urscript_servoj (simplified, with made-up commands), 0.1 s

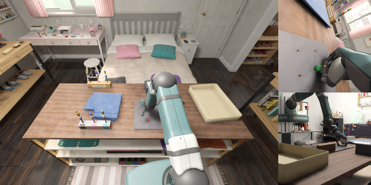R joints -2 61 101 -23 -31, 632 14 827, 16 -31 -94, 90 44 1, 3, tips 17 33 107, 18 59 108, 6 43 74. Torso joints 725. Base. Head -8 47. Camera -7 162 1680, 69 -10 -71, -14 -99 0
servoj([-0.0311, 1.0608, 1.7641, -0.3952, -0.5422])
rq_move(246)
set_thumb([0.017, 0.033, 0.107])
set_index([0.018, 0.059, 0.108])
set_middle([0.006, 0.043, 0.074])
set_torso([0.725])
set_base([0.000, 0.000, 0.0000])
set_head([-0.1403, 0.8121])

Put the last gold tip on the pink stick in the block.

servoj([-0.0305, 1.0628, 1.7640, -0.3961, -0.5434])
rq_move(255)
set_thumb([0.018, 0.037, 0.104])
set_index([0.019, 0.054, 0.104])
set_middle([0.006, 0.043, 0.071])
